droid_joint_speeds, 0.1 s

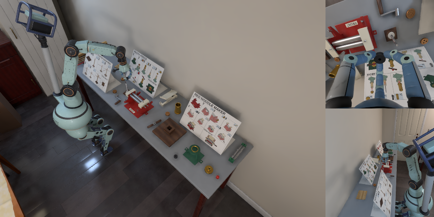R joints 41 7 89 6 74 -88, 351 -291 242, 2 -3 -100, 69 72 -1, 23, tips 0 -19 146, 17 10 146, -18 10 146. Torso joints 196. Base. Camera -338 -1483 1396, 44 48 -76, 72 -69 -2

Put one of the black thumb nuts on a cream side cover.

[0.15, 0.14, -0.06, 0.01, -0.04, -1.55, 0.94, 0.000, 0.000, 0.000, 0.000, 0.000, 0.000, 0.000, 0.000, 0.000, 0.000, 0.000, 0.000, 0.00]
